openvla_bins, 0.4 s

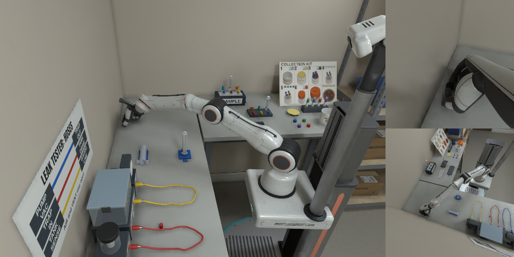R -423 -36 1609, -54 71 45, -9 -58 81, 11, tips 25 42 154, 25 86 156, 9 62 94, -14 58 83, -30 58 75. Base. Camera 863, 2 -83 -55

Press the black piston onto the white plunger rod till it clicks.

130 116 118 130 126 128 0 128 128 128 128 129 129 128 130 125 127 130 125 127 129 126 128 128 128
